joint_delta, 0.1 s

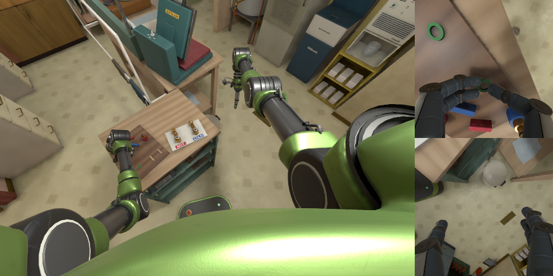R joints 10 57 21 1 -112 2, 689 -327 167, 10 -2 -100, 97 -21 10, 126, tips 0 -75 146, 12 74 147, -12 74 147. L joints 11 9 77 -39 -74 -103, 523 375 26, 1 0 -100, 16 99 0, 11, tips 0 15 129, 12 -14 131, -12 -14 131. Torso joints 795. Base. Camera 96 -14 919, 42 -10 -90, -23 -97 0

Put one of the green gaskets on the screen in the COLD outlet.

R500501498500501500500 L432493546497429525489t500497498i500503499m500503499 B500500500
